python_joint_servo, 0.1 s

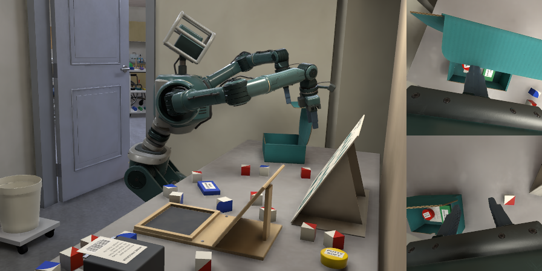R joints 105 39 -89 73 -77 85 -153, 586 -208 960, 21 24 -95, 17 -96 -21, 55. L joints 123 23 -101 85 107 -88 61, 511 80 1010, 25 1 -97, 1 -100 0, 0. Torso joints 244. Base. Camera 351 -1867 1218, -12 97 -19, 99 12 3
right.servo_j([1.836, 0.685, -1.557, 1.279, -1.346, 1.490, -2.673])
right.gripper.move(0.055)
left.servo_j([2.145, 0.394, -1.764, 1.482, 1.872, -1.542, 1.067])
left.gripper.move(0.000)
torso.move(0.244)
base.move(0.000, 0.000, 0.000)

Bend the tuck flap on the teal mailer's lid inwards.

right.servo_j([1.835, 0.684, -1.558, 1.277, -1.346, 1.489, -2.674])
left.servo_j([2.114, 0.390, -1.796, 1.484, 1.852, -1.497, 1.064])
